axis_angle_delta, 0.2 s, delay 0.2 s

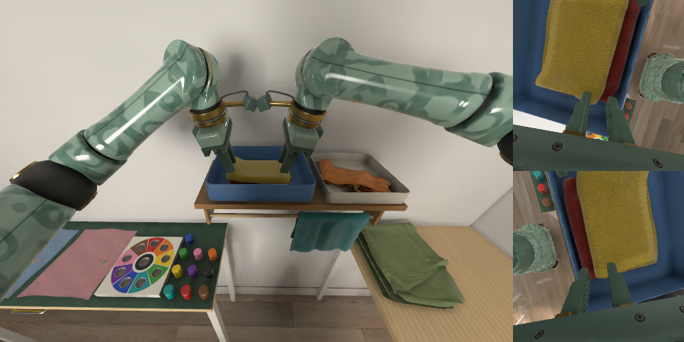R 487 -69 1261, 20 19 -96, 98 -1 20, 25. L 492 66 1259, 18 -20 -96, -98 1 -19, 22. Base. Head 0 34. Camera 127 0 1486, 83 0 -56, 0 -100 0

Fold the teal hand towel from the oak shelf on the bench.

right position: -0.6 -0.5 2.5; rotation: -0.14 -0.99 -0.08 6.1
left position: -0.7 0.6 2.7; rotation: 0.09 -1.00 -0.01 6.1; gripper: 2.5
